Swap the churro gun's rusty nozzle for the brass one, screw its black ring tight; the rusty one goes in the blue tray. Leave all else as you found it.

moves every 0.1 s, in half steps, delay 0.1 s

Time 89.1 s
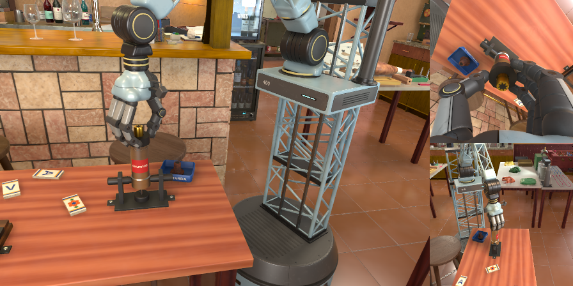C525 R455590443500600500426500433053t500464675i530527676m500540678r470528677e522448502

R497500501500594500500
R497500501500594500500
R497500501500592500500
R497500501501592498500
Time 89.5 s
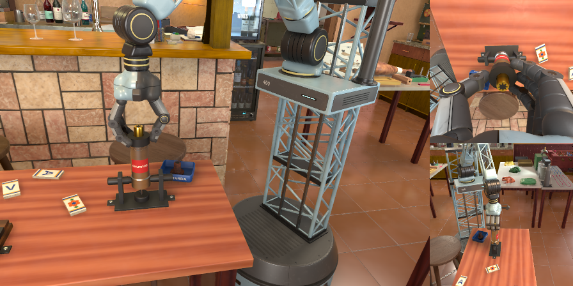C525 R455590442500600499400500494053t500464675i530527676m500540678r470528677e528448496

R496500502501594498500
R496500502502594501500
R496500502502592501500
R496500502500592500500
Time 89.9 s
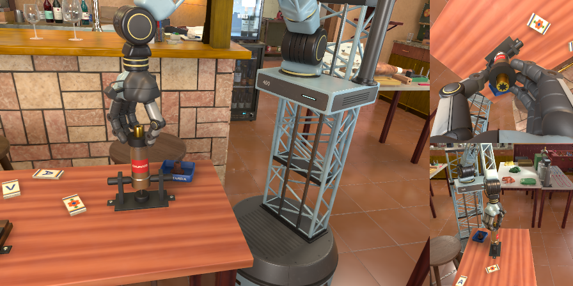C525 R455590442499600500419500558053t500464675i530527676m500540678r470528677e533449489

R498500503498594499500
R498500503500594500500
R498500503501594498500
R498500503501592498500
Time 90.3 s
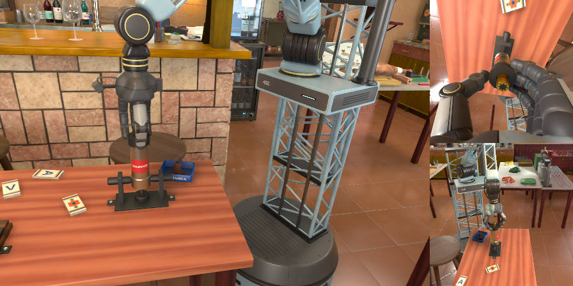C525 R455590442500600500473500596053t500464675i530527676m500540678r470528677e538451482

R498502503500592500500
R498500503500586500500
R501500503500556500500
R501500503500522500500
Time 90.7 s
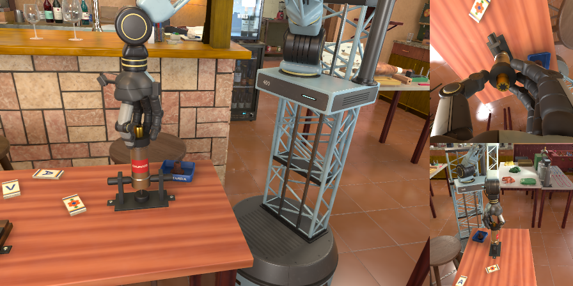C525 R454590442500600500535500594053t500464675i530527676m500540678r470528677e543455475

R501500503
hold
Rt500510498m500489498
Rt500503500m500496500r500499500
Rt500499500m500501500r500501500
R501500503500498500500i500501500
Ri500502500m500501500r500502500
